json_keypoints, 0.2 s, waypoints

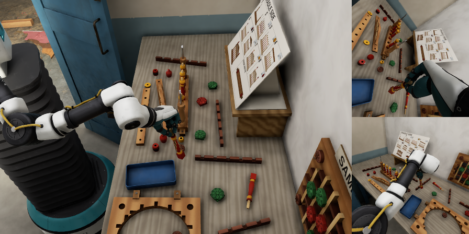R 522 -534 255, 28 -18 -94, 74 67 9, 2, tips 15 37 124, 24 53 125, 6 54 125, -10 41 60, -22 41 55. Base. Camera 354 -1170 1024, 20 65 -73, 93 -35 -6
{"arm": {"points": [488.0, -512.6, 368.5, 513.6, -541.1, 254.3, 529.5, -526.6, 256.3], "thumb": [15.4, 36.8, 123.8], "index": [23.7, 53.0, 125.5], "middle": [5.7, 53.9, 125.2], "ring": [-10.0, 40.9, 60.4], "little": [-21.7, 40.5, 54.8]}, "base": [0.0, 0.0, 0.000]}

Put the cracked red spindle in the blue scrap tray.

{"arm": {"points": [459.8, -511.1, 356.2, 492.1, -539.1, 243.6, 504.4, -523.4, 245.1], "thumb": [15.5, 40.3, 122.7], "index": [23.6, 51.3, 124.2], "middle": [5.6, 51.7, 124.2], "ring": [-10.1, 41.0, 60.6], "little": [-21.3, 40.6, 54.8]}, "base": [0.0, 0.1, 0.000]}
